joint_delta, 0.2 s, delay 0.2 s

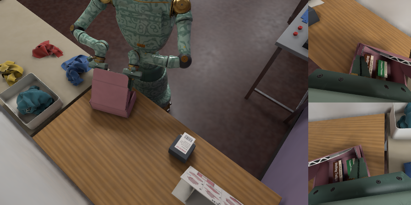R joints 43 41 -57 121 43 -100 99, 512 -182 171, 73 -2 -69, -7 -100 -5, 2. L joints 66 22 -85 110 51 -109 124, 515 46 172, 73 1 -69, 5 -100 4, 2. Torso joints 376. Base. Camera 1210 416 1334, -48 -15 -86, -29 96 0

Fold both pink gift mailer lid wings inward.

R395536412495115660568498 L437503370498213508605498 B500500500
